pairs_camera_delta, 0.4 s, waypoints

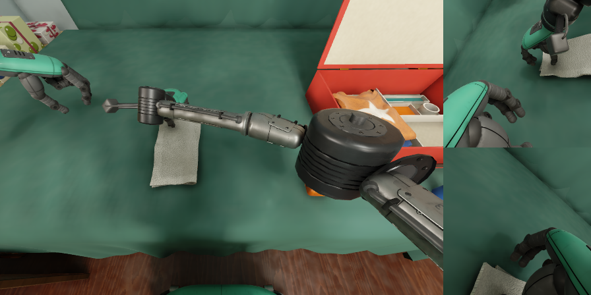R -155 -104 563, -1 39 92, 0 -92 39, 46, tips 17 16 125, 24 78 126, 6 77 125, -10 40 66, -21 39 60. L -359 -108 419, 0 55 83, -73 57 -38, 34, tips 15 -23 125, 24 -71 125, 7 -72 126, -10 -40 66, -22 -39 59. Base. Head 0 27. Camera 436, 0 -56 -83

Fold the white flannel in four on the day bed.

R: position x=+14 y=-2 z=+4 rotation rx=+0.1 ry=+0.1 rz=+0.0 grip=+1 thumb thumb_x=-3 thumb_y=+0 thumb_z=-1 index index_x=+0 index_y=+0 index_z=+0 middle middle_x=+0 middle_y=+0 middle_z=+0 ring ring_x=+0 ring_y=+0 ring_z=+0 little little_x=+0 little_y=+0 little_z=+0 | L: position x=+0 y=+0 z=+0 grip=+1 thumb thumb_x=+0 thumb_y=+0 thumb_z=+0 index index_x=+0 index_y=+0 index_z=+0 ring ring_x=+0 ring_y=+0 ring_z=-1 little little_x=+0 little_y=+0 little_z=+0 | base forward=+0 left=+0 turn_left=+0.0
